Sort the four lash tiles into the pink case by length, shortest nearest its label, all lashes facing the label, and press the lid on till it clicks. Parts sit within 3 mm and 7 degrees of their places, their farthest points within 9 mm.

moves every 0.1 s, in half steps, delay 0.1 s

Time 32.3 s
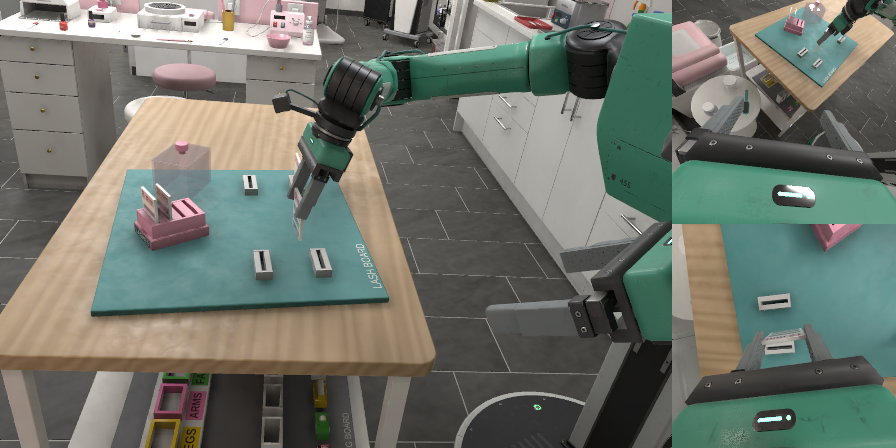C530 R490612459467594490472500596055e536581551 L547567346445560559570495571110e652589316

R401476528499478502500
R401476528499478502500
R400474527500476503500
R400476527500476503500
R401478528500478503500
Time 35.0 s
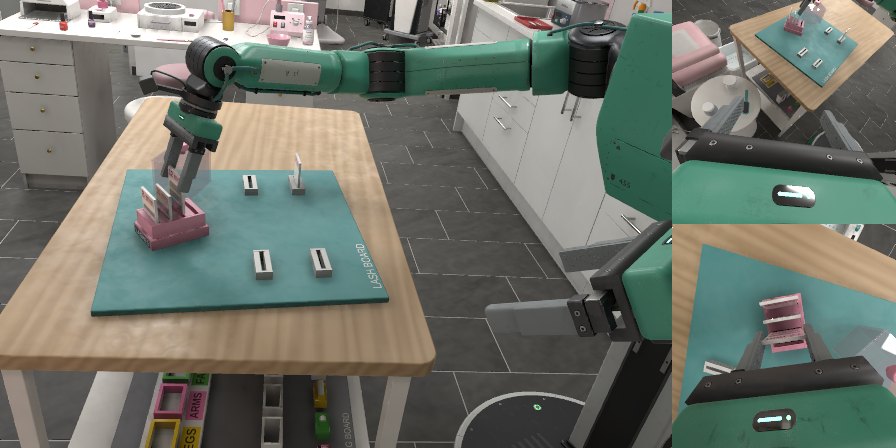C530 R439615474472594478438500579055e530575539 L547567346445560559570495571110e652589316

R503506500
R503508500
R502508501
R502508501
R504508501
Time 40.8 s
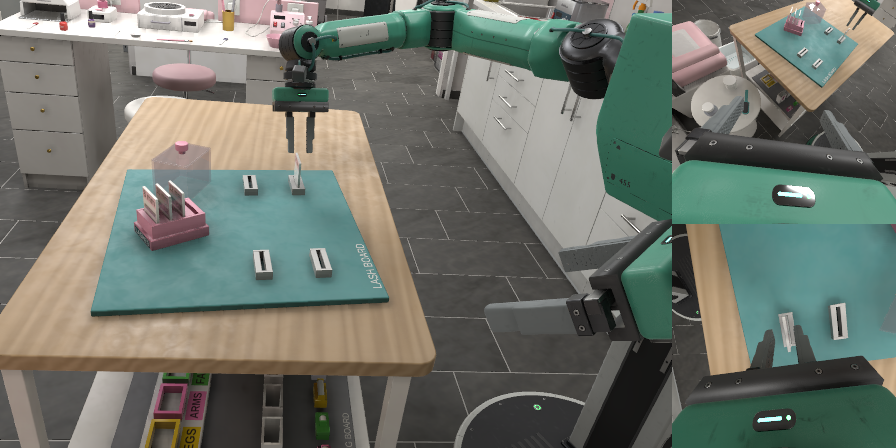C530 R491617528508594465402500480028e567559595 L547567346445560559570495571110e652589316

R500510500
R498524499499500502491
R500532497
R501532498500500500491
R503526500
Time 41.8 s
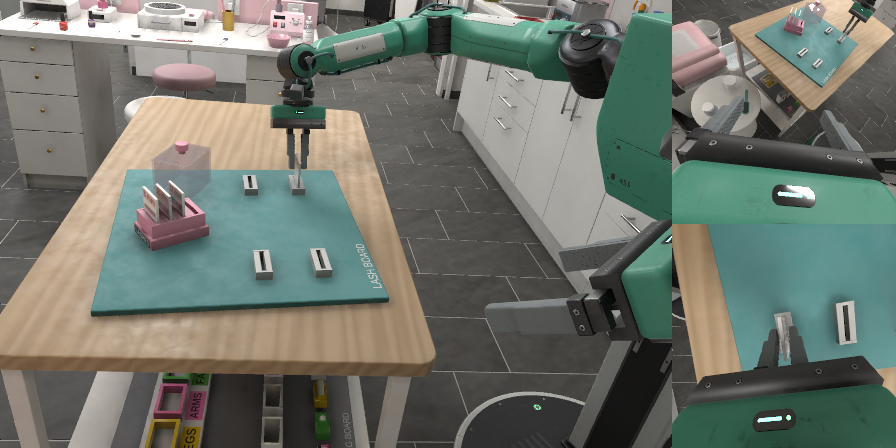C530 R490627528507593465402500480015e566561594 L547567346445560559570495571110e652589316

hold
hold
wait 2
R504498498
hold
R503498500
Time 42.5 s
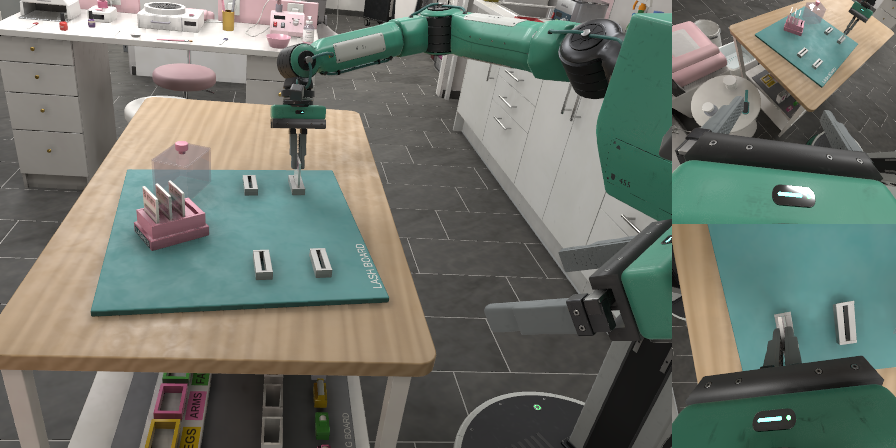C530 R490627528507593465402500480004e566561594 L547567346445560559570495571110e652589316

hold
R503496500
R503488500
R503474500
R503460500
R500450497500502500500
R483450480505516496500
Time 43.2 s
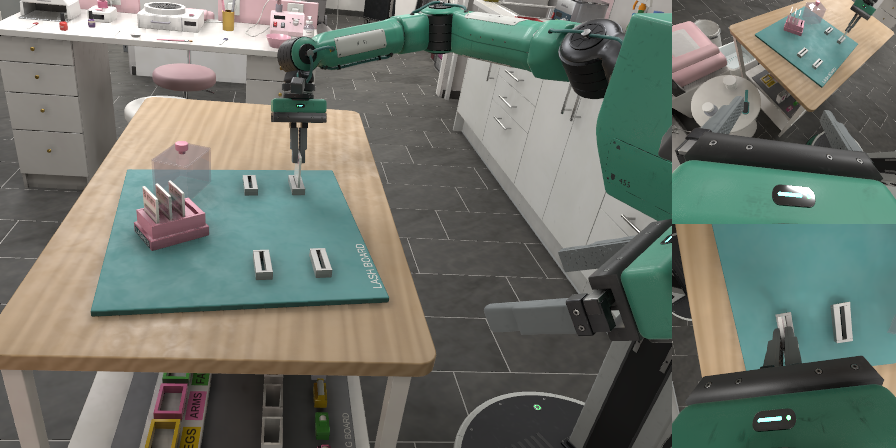C530 R490622528507593465402500480004e566560595 L547567346445560559570495571110e652589316

R469458462510532493500
R464472455514548491500
R466484459517558490500
R468490463519562492500
R469490464518562493500
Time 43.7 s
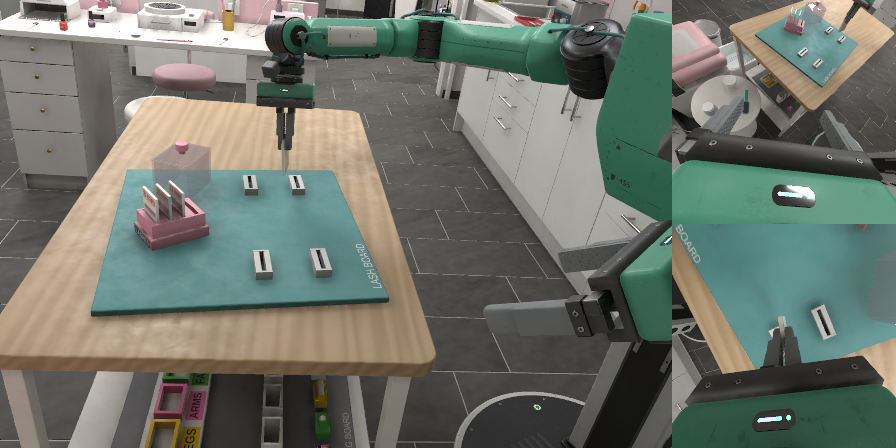C530 R482613519504596473401508514004e558566587 L547567346445560559570495571110e652589316

R469490464516562495500
R469490464517564498500
R468490463514564501500
R469490462513564502500e461506448
R469490464512564501500
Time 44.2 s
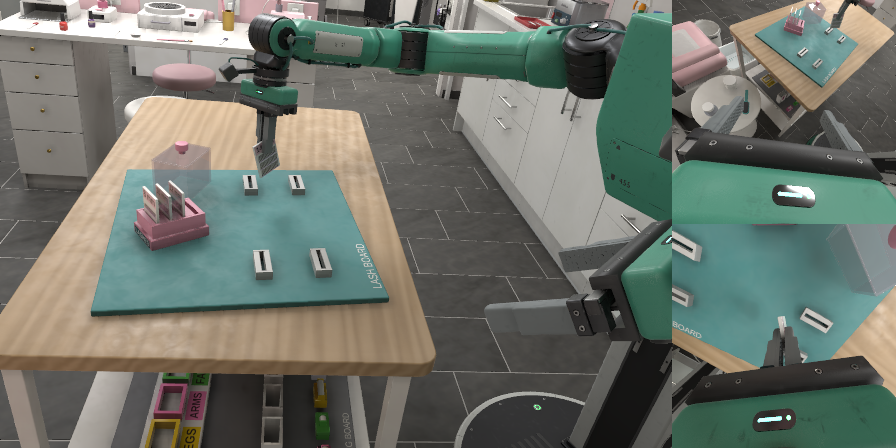C530 R473611510496599488428506569004e547571574 L547567346445560559570495571110e652589316

R469490464512564504500
R469490464511566506500
R469490464508566509500
R468488466509564512500
R468490466509562512500
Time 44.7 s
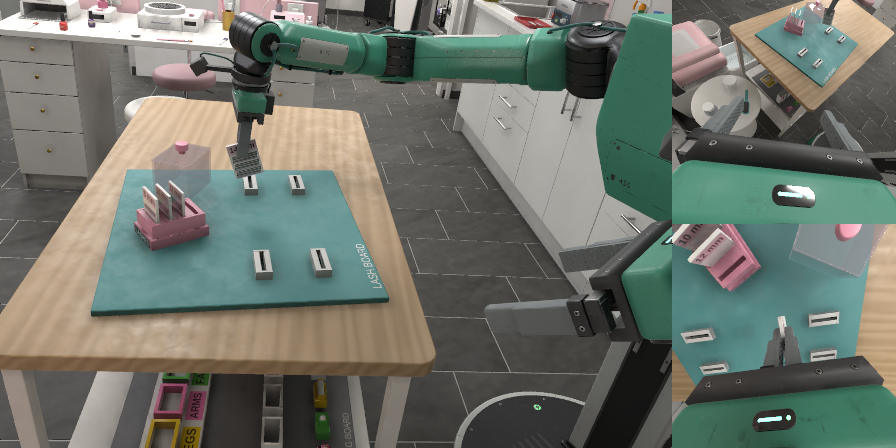C530 R463609500489599503482496598004e538572560 L547567346445560559570495571110e652589316

R468488463508564513500
R469490464505564516500
R469488464504562518500
R469488464506562519500
R464488461503562522500
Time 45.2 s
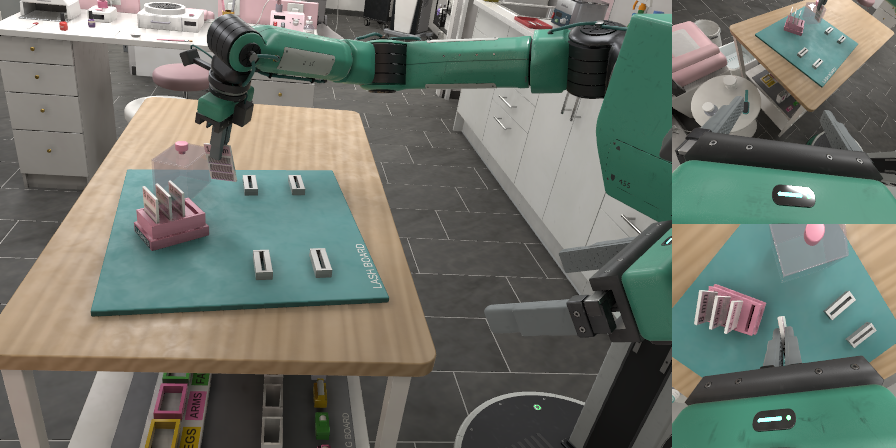C530 R454607490483597517542491590004e530572543 L547567346445560559570495571110e652589316

R464492458503558522500
R469502462501542516500
R476514469500522510500
R486516485501510506500
R498510496
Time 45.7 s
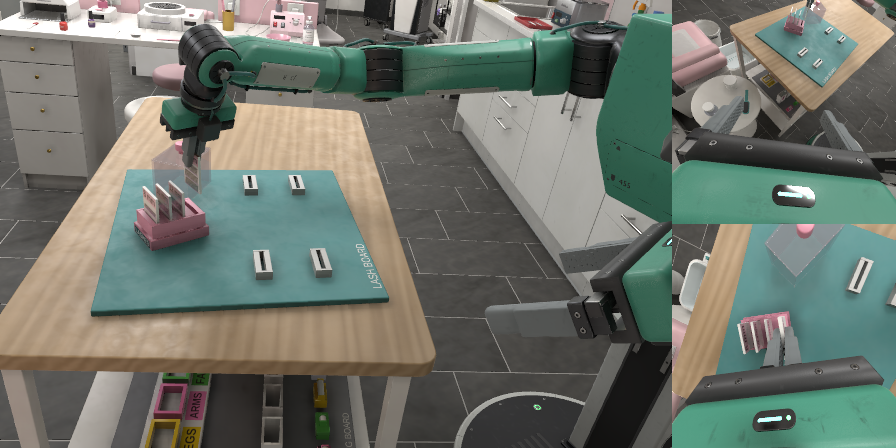C530 R445607479479593528578498563004e526571524 L547567345445560559570495571110e652589316

R502504501499500502500
hold
hold
hold
R503500500
R504502501
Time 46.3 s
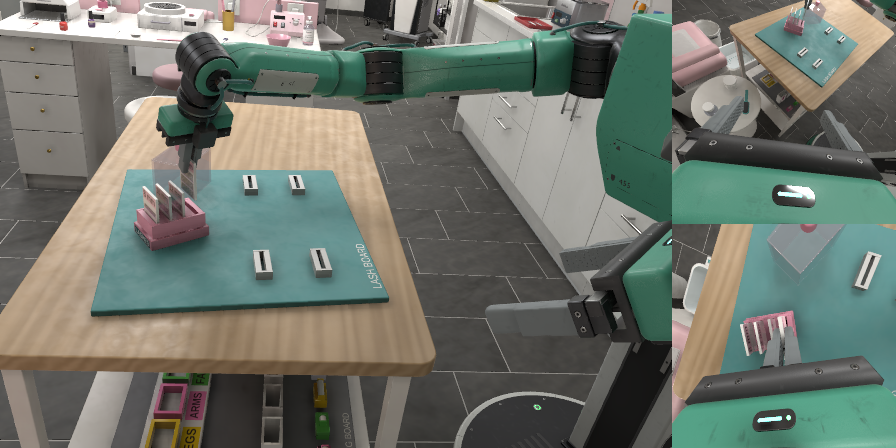C530 R444609479478593529579499562004e526572523 L547567346445560559570495571110e652589316

R504506501
R502508501
R503508500
R504506501
R504506501
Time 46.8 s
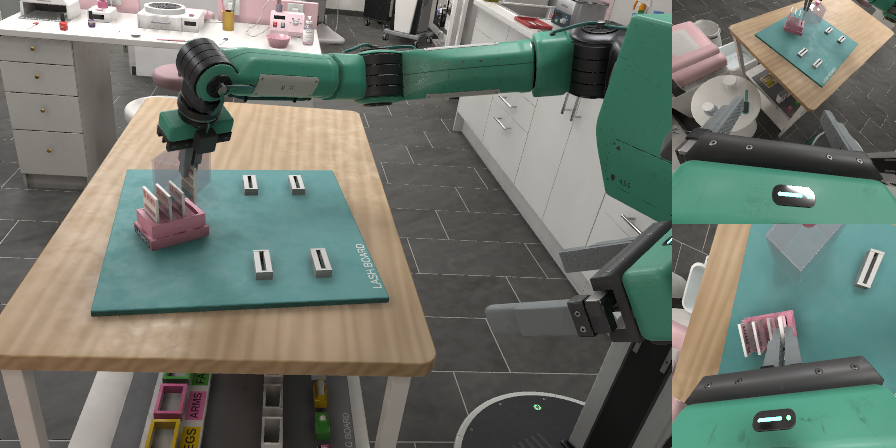C530 R444612478478593529579499562004e527573523 L547567346445560559570495571110e652589316

R502506501498500499500
R503506500
R503508500
R503508500
R503508502
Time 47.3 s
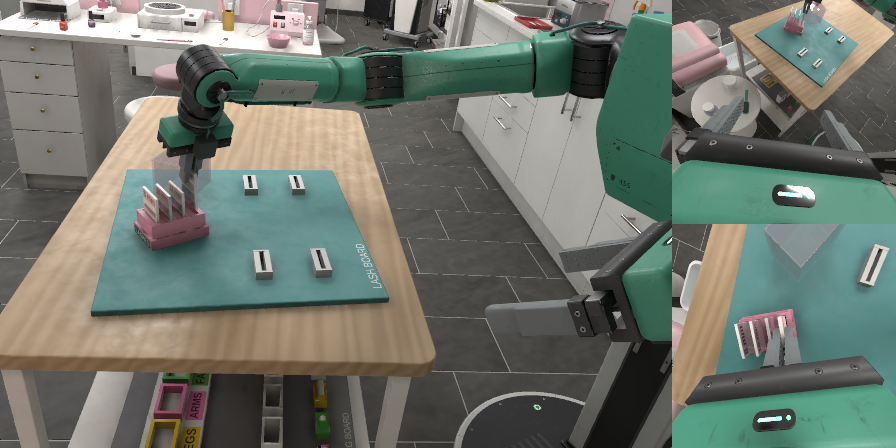C530 R444614478479594528579499562004e527574523 L547567346445560559570495571110e652589316

R503508502
R502508501
R502508501
R503508500
R503508500
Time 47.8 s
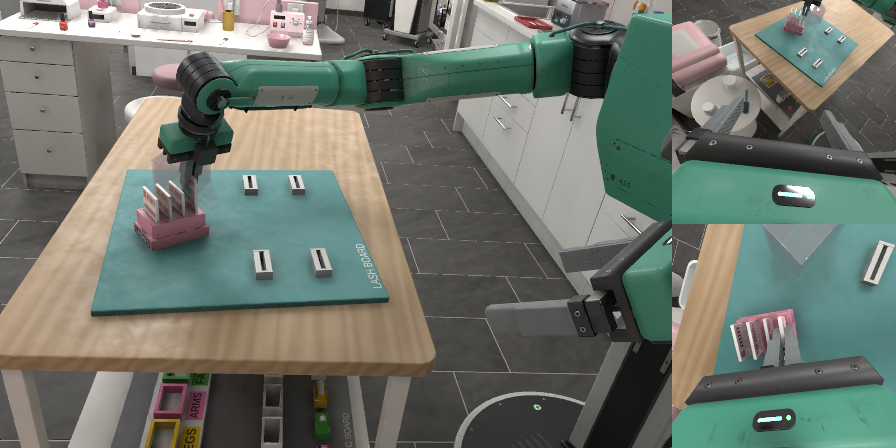C530 R444617479479594528579499562004e527575523 L547567346445560559570495571110e652589316

R503508500
R503508502
R503508502
R502506501
R503506500
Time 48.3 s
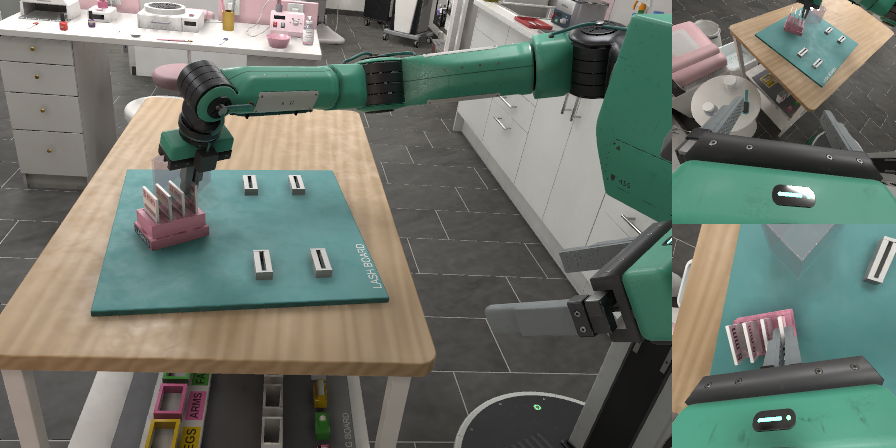C530 R444620479479594528579499562004e527576523 L547567346445560559570495571110e652589316

R503508500
R502508501
R502504501
hold
hold
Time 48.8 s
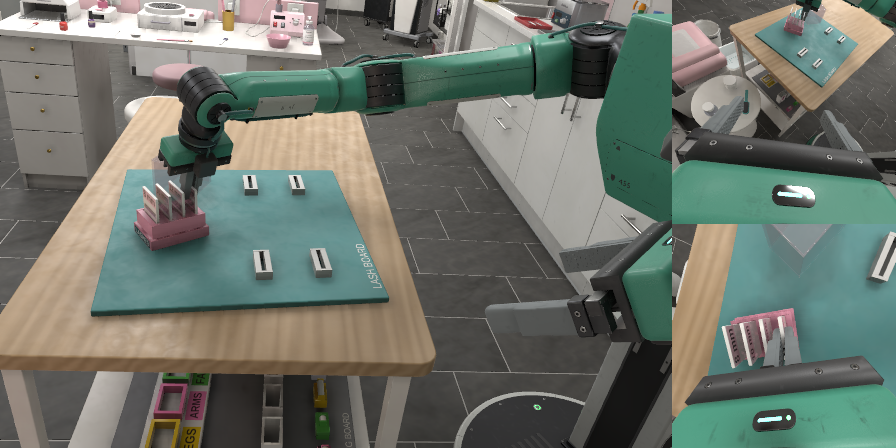C530 R444622479478593528579499562004e528577523 L547567346445560559570495571110e652589316

hold
hold
R503498502
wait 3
R503498502500500500511
hold
hold
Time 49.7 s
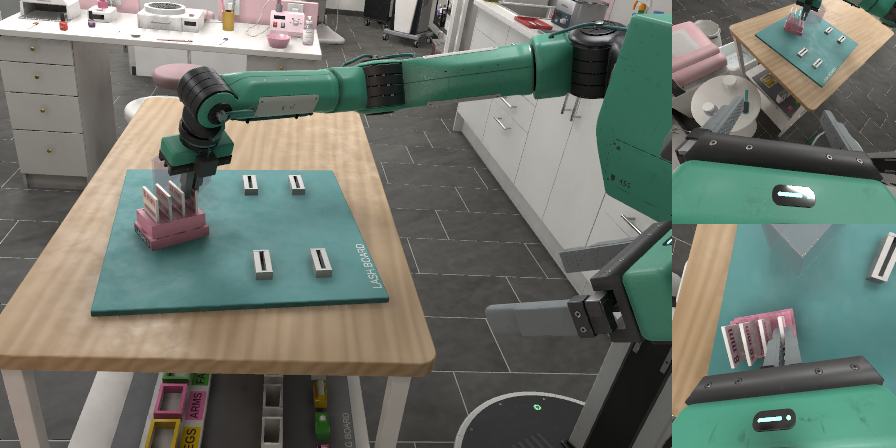C530 R444622479478594528578499562014e528577524 L547567346445560559570495571110e652589316

R503498500
hold
hold
hold
R502486501
R502472501
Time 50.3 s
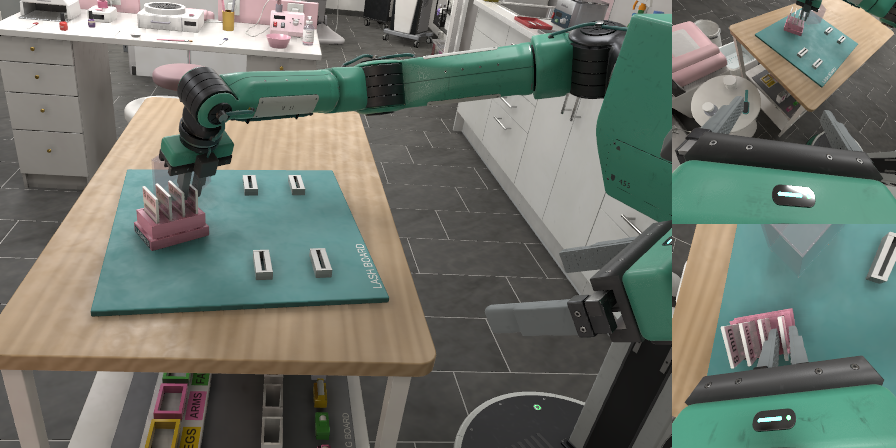C530 R444622479479594528579499562015e528577524 L547567346445560559570495571110e652589316

R502458501
R501448506500496500505
R494448528498484499500
R485452554498470499520
R478462576498456499500
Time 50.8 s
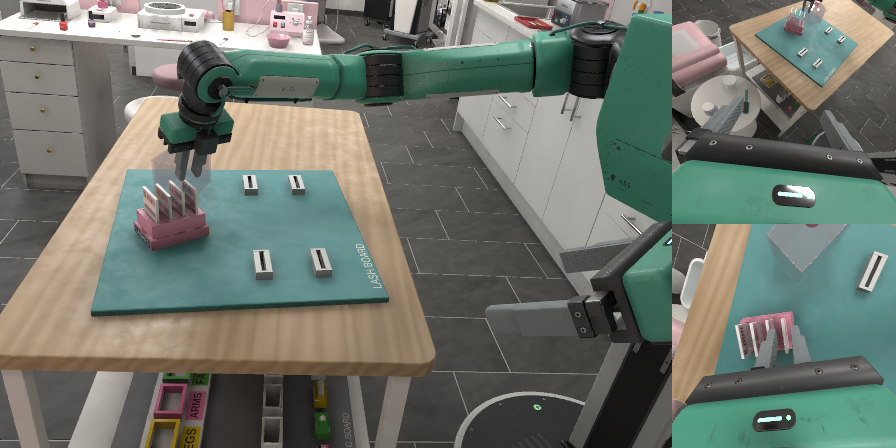C530 R443611481477594527575499566020e527573526 L547567345445560559570495571110e652589316

R474474585497444498512
R471478588497440500500
R472480587499440504500
R474486585502440507500
R474496581502444507500
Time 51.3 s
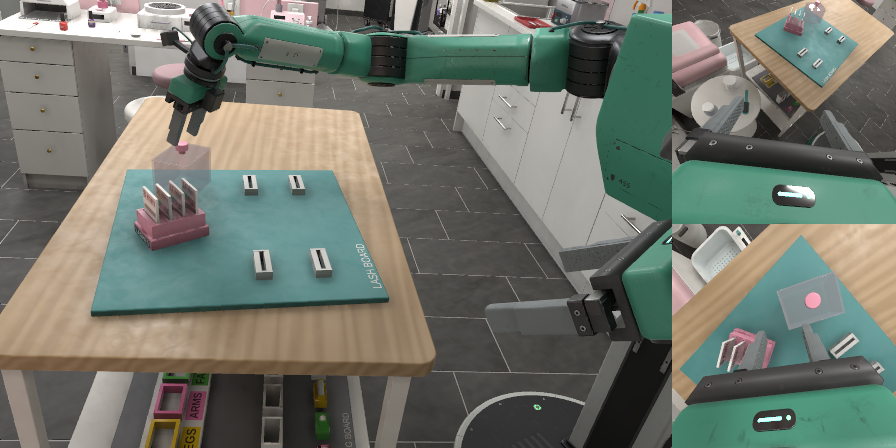C530 R436604503467594511533501594051e531569547 L547567346445560559570495571110e652589316

R482514561501460506500
R491528536502478504500
R496526515
R500514503
R504506498
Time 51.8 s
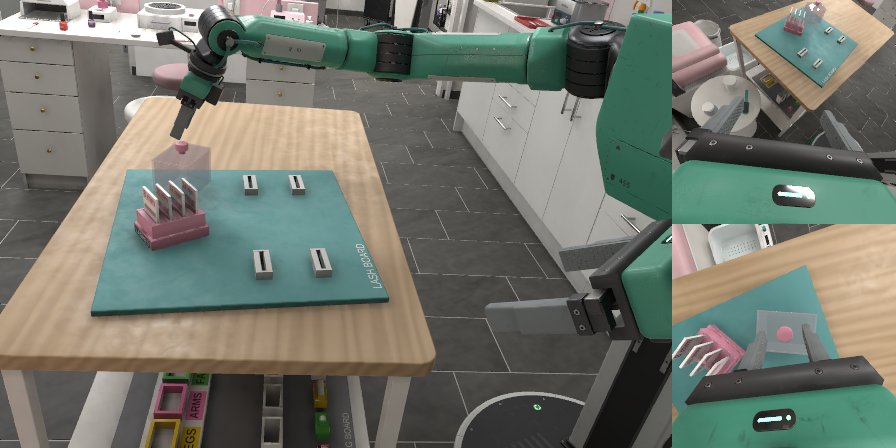C530 R431608518461592501502500600051e536570557 L547567346445560559570495571110e652589316

hold
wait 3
R503496500
hold
R503496500
hold
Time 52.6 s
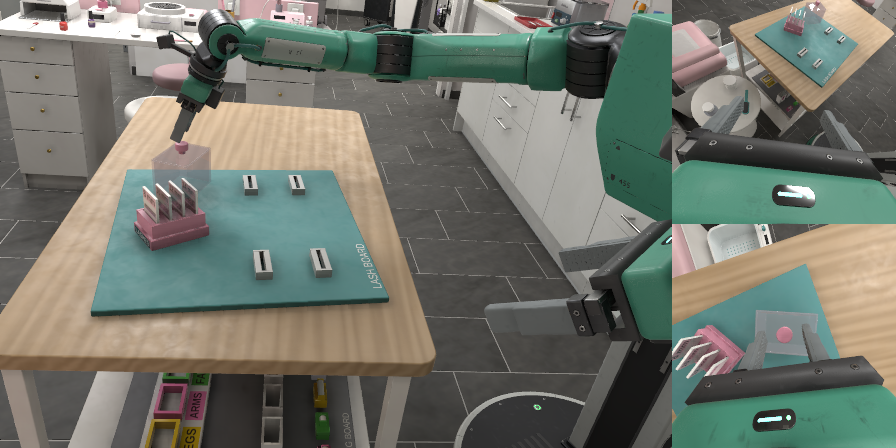C530 R431609517461592501502500600051e536570557 L547567346445560559570495571110e652589316

hold
R504508498
R505520496499500502489
R502528497
R503530500500500500487
R503524500
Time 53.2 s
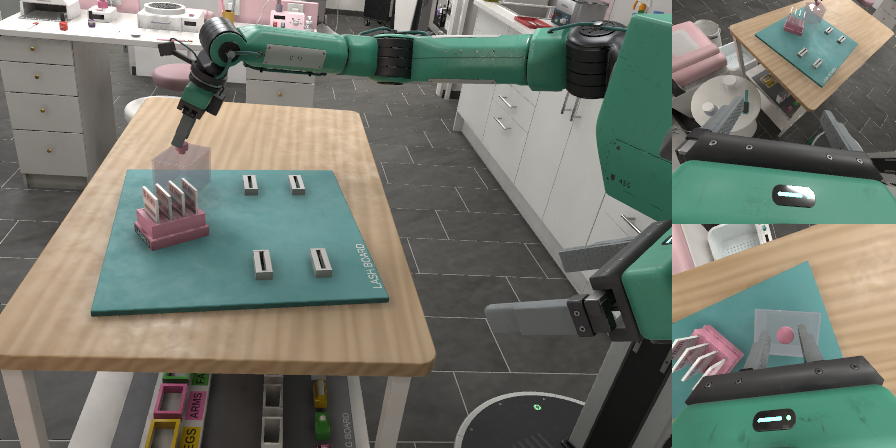C530 R431613517461592501502500600040e536572558 L547567346445560559570495571110e652589316

R503512500
R503504500
hold
hold
R503498500500500500464
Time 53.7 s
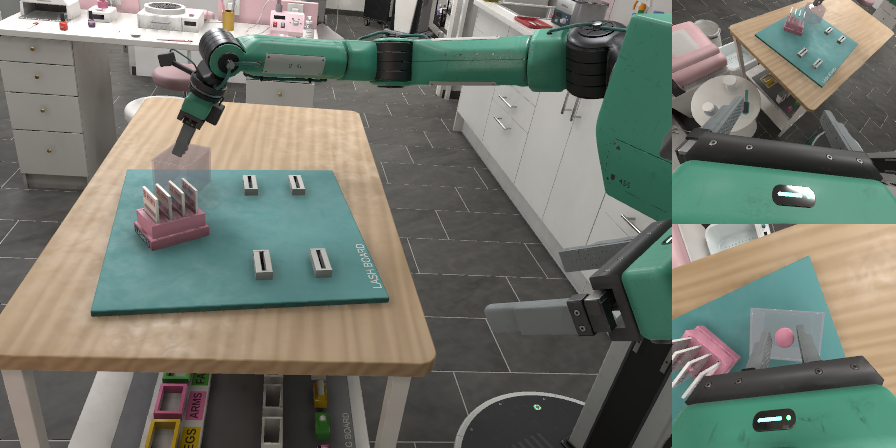C530 R431618517461592501502500600036e536573557 L547567346445560559570495571110e652589316

hold
hold
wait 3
R503486500
R503474500
R503458500
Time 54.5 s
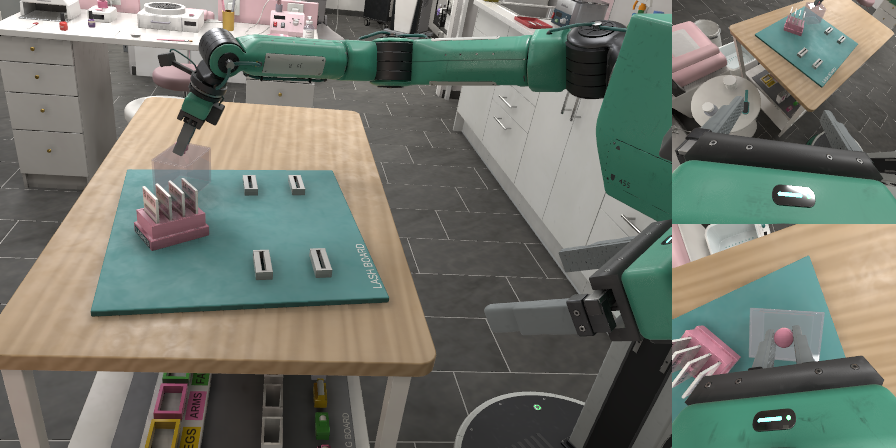C530 R431617517461592501502500600024e536573557 L547567346445560559570495571110e652589316

R504444498
R506428492500506500500
R504418481500516500500
R507418458498526499500
R512426434500534497500
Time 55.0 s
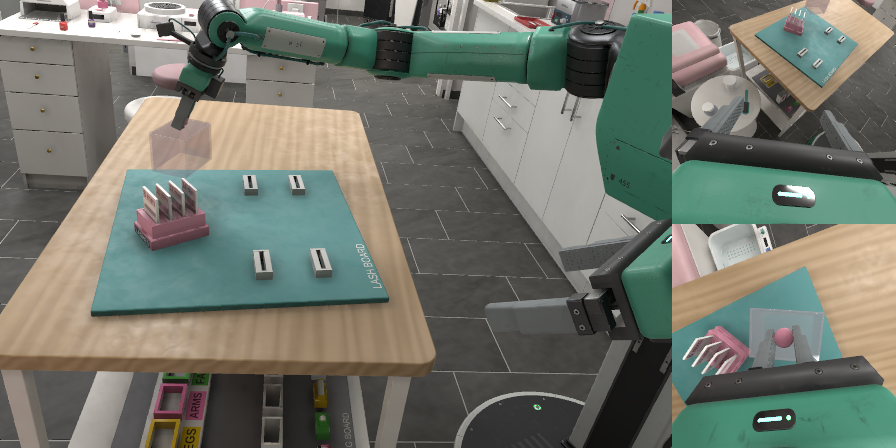C530 R431601515462592503508500600024e534567555 L547567346445560559570495571110e652589316

R514438418501538498500
R514452408500540500500
R515462404502540501500
R515470404502538501500
R515482406500534503500
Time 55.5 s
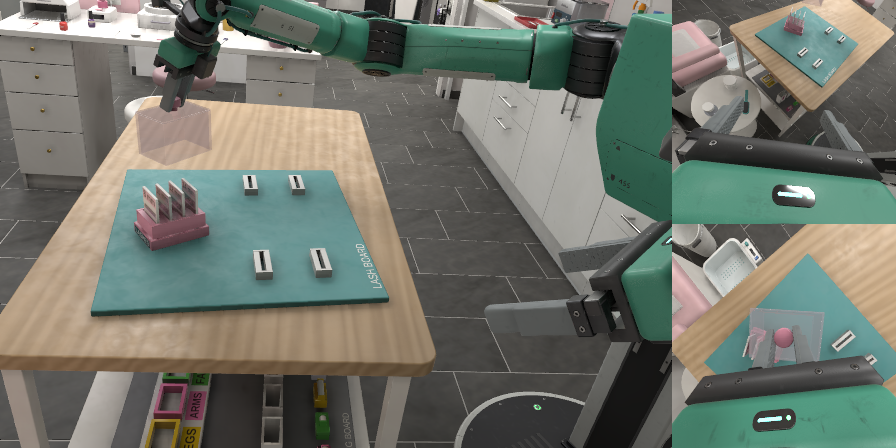C530 R434587493466593516542500591024e527561535 L547567346445560559570495571110e652589316

R515496414502530504500
R511514438500520503500
R507524468499510502500
R504524491
R503514500500500500500
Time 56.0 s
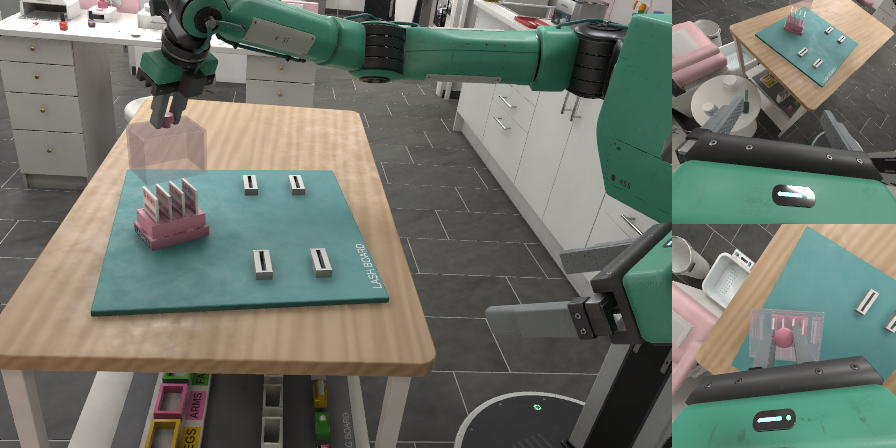C530 R437588473469592524562500578024e524560517 L547567345445560559570495571110e652589316

hold
hold
hold
R503498502
R503500502
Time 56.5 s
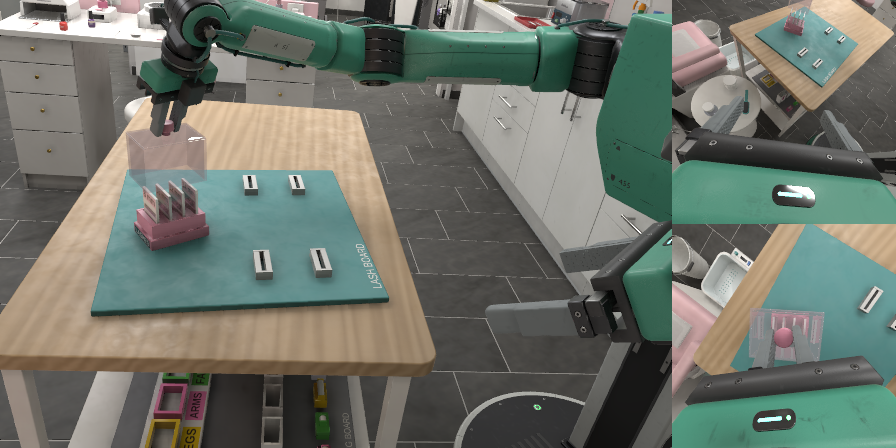C530 R437590473469592524562500578024e524561517 L547567346445560559570495571110e652589316

R503508502
R503518502
R503532502
R503542502
R503546502
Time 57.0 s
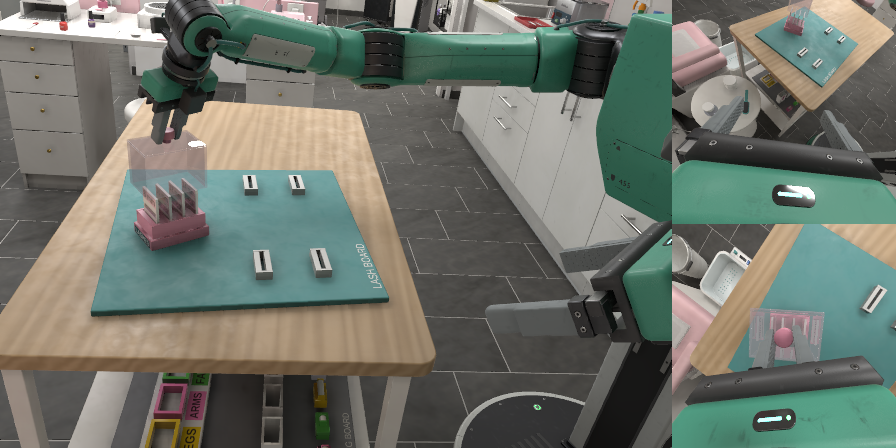C530 R437595473469592524562500578024e525563518 L547567346445560559570495571110e652589316

R502540501
R503528500
R503516500
R503506500
hold
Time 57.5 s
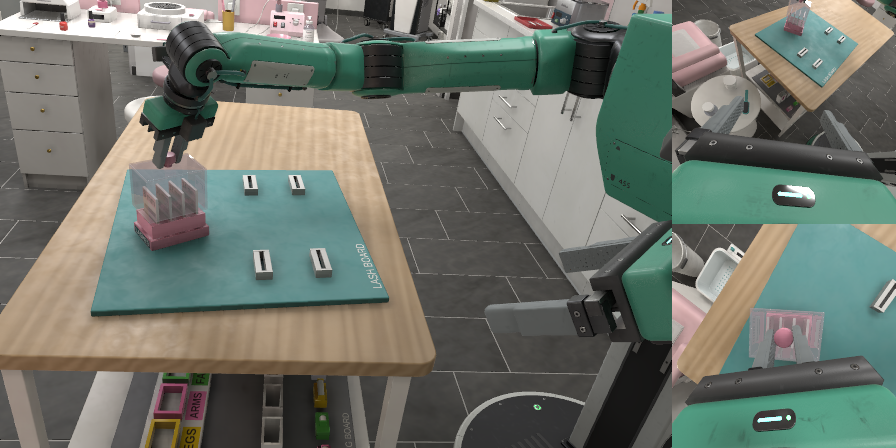C530 R437605473469592524562500578024e525568519 L547567346445560559570495571110e652589316

hold
hold
hold
R503496502
hold
hold
R503498502
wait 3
R503498500500502497500
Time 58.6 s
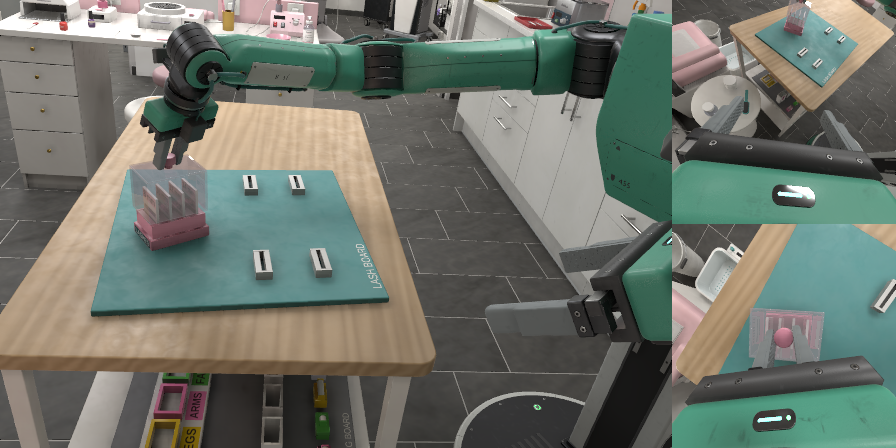C530 R437605473469592524562500578024e525568519 L547567346445560559570495571110e652589316

R504500498
R504504498
R502506501
R503508502
R503508502
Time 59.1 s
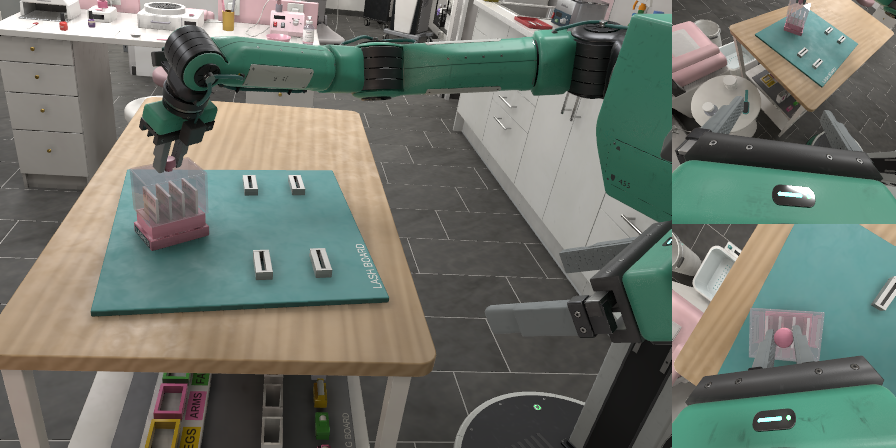C530 R437606473471593524563500578024e525568518 L547567346445560559570495571110e652589316

R503508502
R503506500
R503506500
R503506500
R503506502
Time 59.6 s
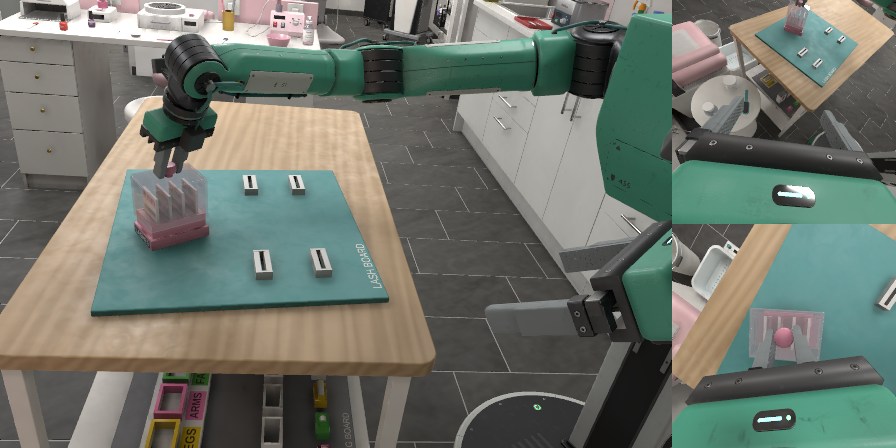C530 R437609473471592524563499578024e526570518 L547567346445560559570495571110e652589316

R503506502
R502508501
R503508500
R503508500
R504506501
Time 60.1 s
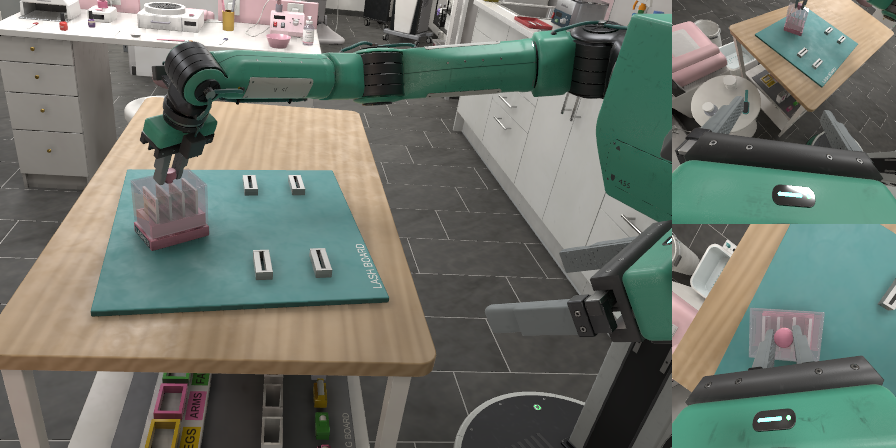C530 R437612473471593524563500578024e526571518 L547567346445560559570495571110e652589316

hold
hold
R502504501
hold
hold
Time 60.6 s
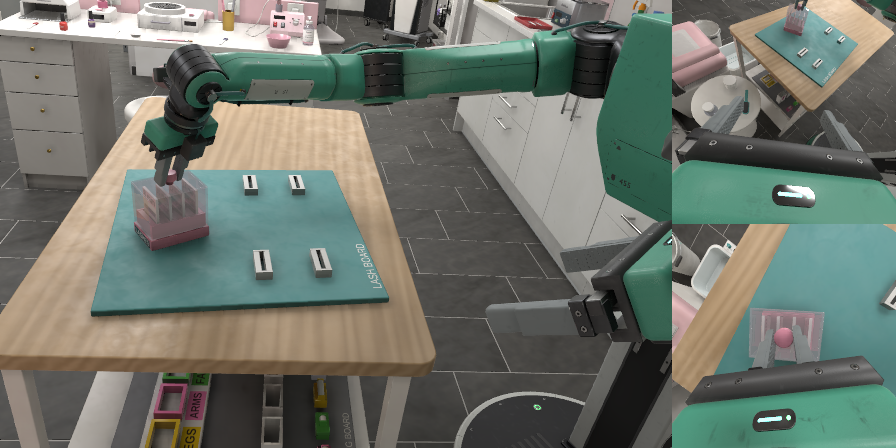C530 R437613473470592524563500578024e526571518 L547567346445560559570495571110e652589316

R502508501
R503512502
R503518502
R502522501
R502526501
R502530501
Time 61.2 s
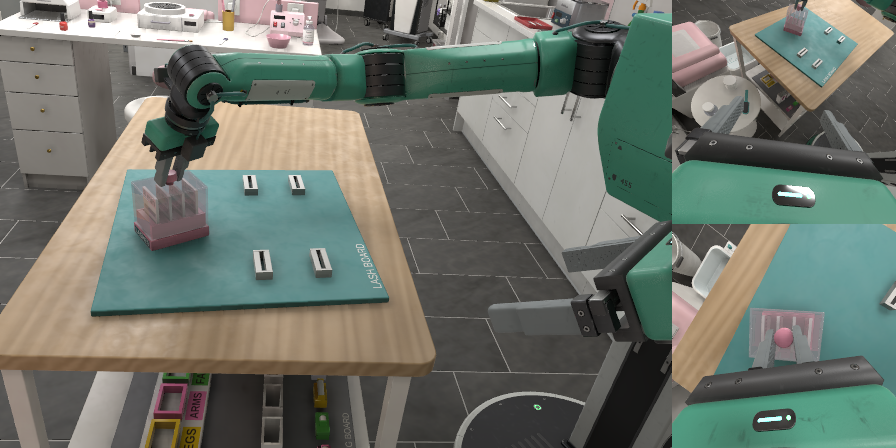C530 R437613473470592524563500578024e526571518 L548566346445559559570495571110e652589316

hold
R502530501
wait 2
R502522501
R502516501
R502510501
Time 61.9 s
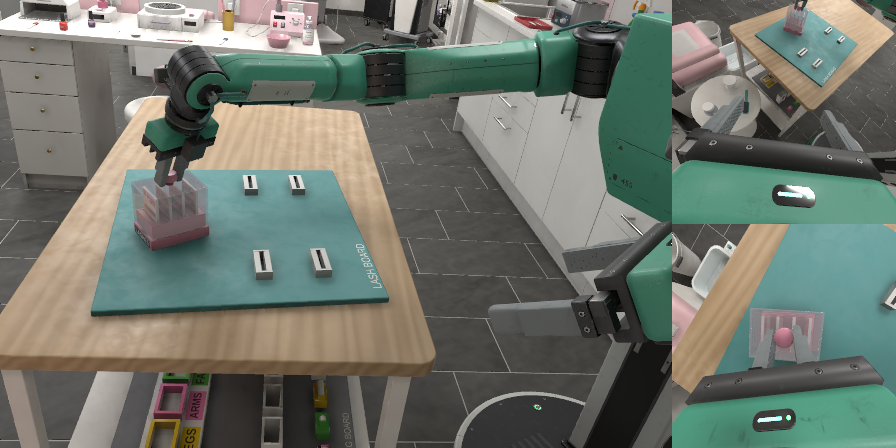C530 R437613473470592524563500578024e526571518 L548567346445559559570495571110e652589316

R502504501
R502496501
R503490500
hold
hold
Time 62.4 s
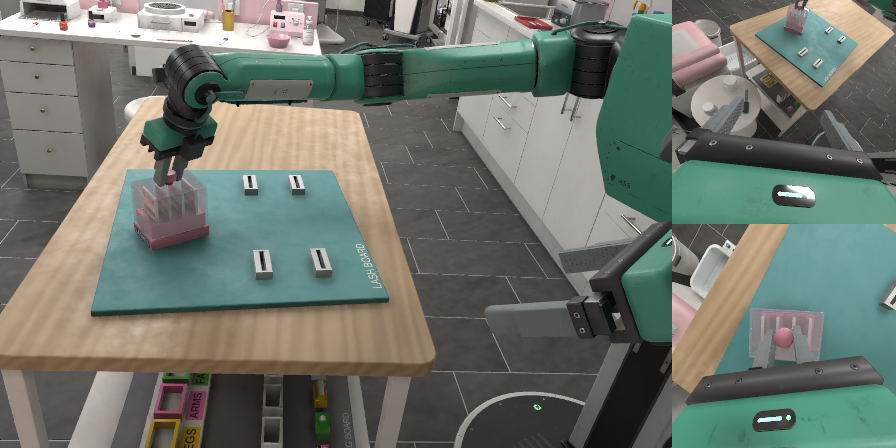C530 R437613473471592525563499578024e526571518 L547567345445560559570495571110e652589316

hold
hold
hold
R502498501
R503500502
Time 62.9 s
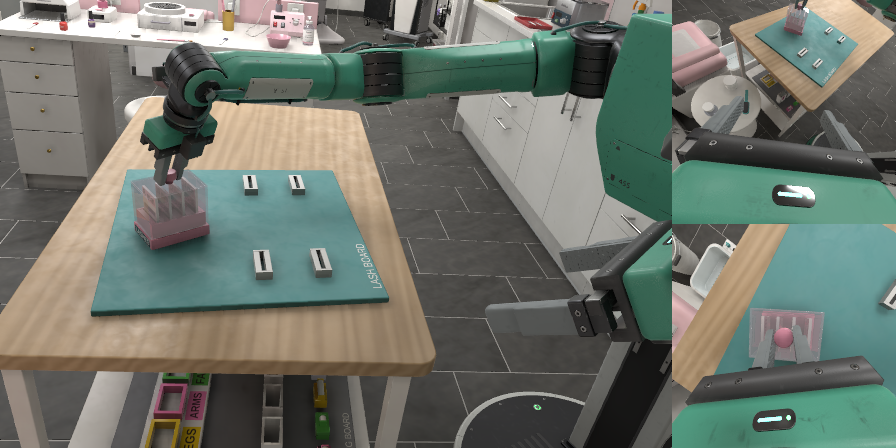C530 R437612473471593524563500578024e526571518 L547567346445560559570495571110e652589316

R504500501
R504498501500500500526
hold
hold
R502500501
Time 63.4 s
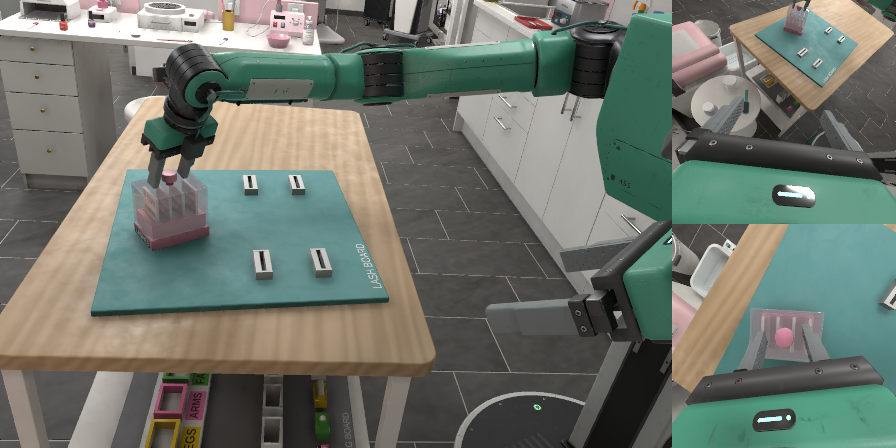C530 R437613473471593524563500578050e526571518 L547567346445560559570495571110e652589316

hold
hold
hold
R504480501
R506460502499500502510
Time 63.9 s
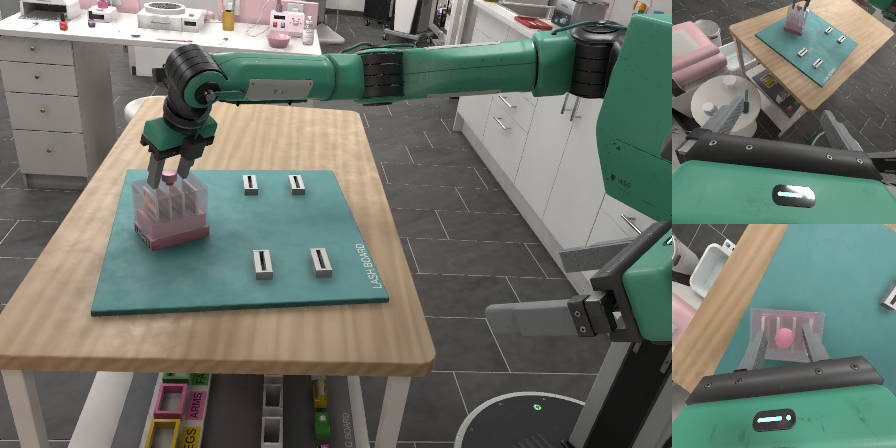C530 R437613473471593524563499578050e526571518 L547567346445560559570495571110e652589316

R516432505
R531412508500500500513e498478516
R555414514
R574428521501500498506
R582446521e509484562
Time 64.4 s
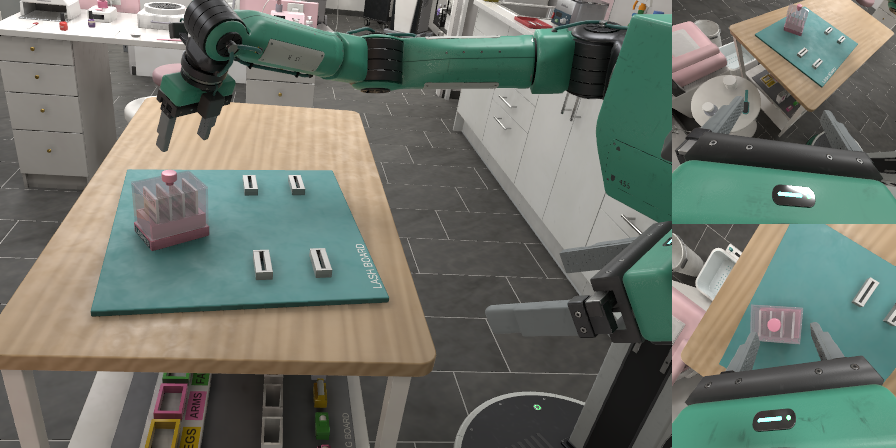C530 R446593475470592524563500578079e526566525 L547567346445560559570495571110e652589316

R577464520e510474563
R560478517e506472545
R540488510e506476529
R520496503
hold
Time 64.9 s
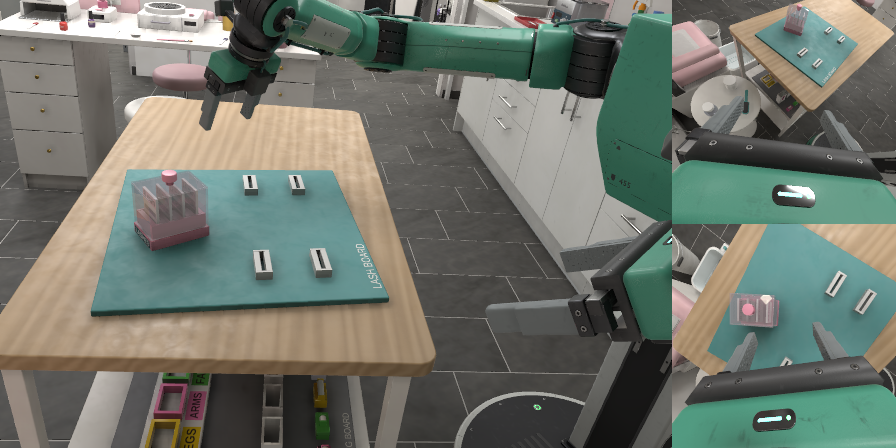C530 R461585479470592524563500578079e528560540 L547567346445560559570495571110e652589316

hold
R502498501
hold
hold
hold
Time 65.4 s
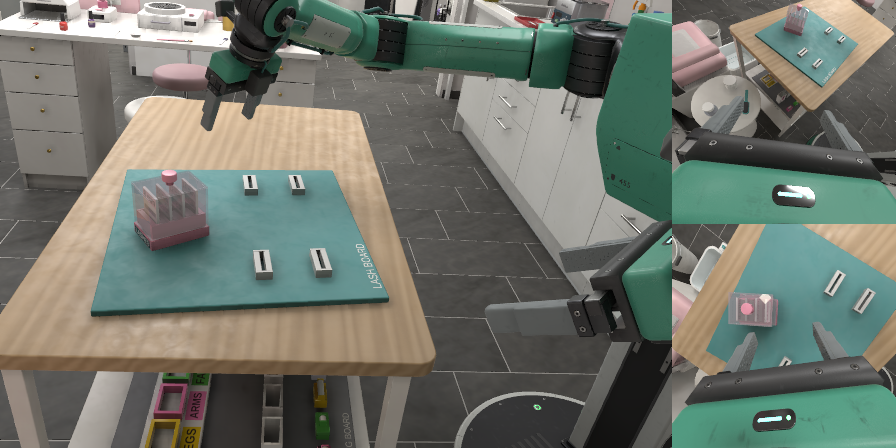C530 R461585479471592524563500578079e528560540 L547567346445560559570495571110e652589316

hold
hold
hold
hold
hold
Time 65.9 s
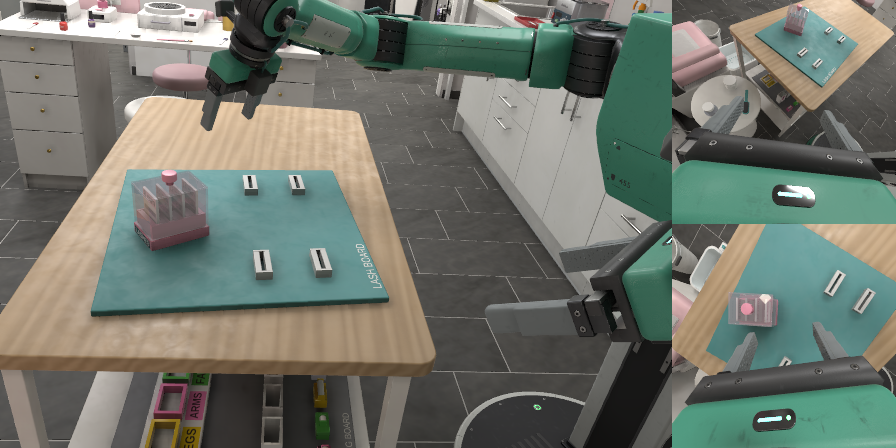C530 R461585479471592524563500578079e528560540 L547567346445560559570495571110e652589316

done
